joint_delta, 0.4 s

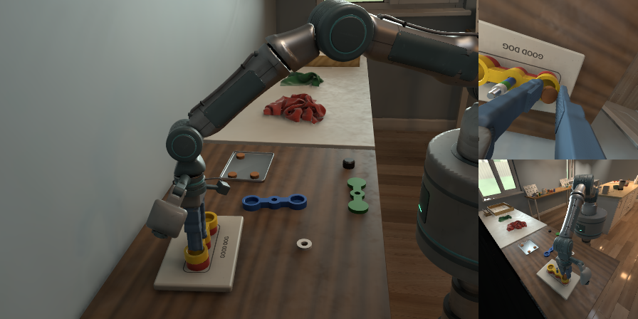R joints -28 64 64 8 52 10, 646 357 97, -3 10 -99, -24 97 10, 27. Torso joints 272. Base. Camera 233 1086 725, 33 -83 -45, -94 -35 -6

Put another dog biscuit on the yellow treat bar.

R501502504504491492497
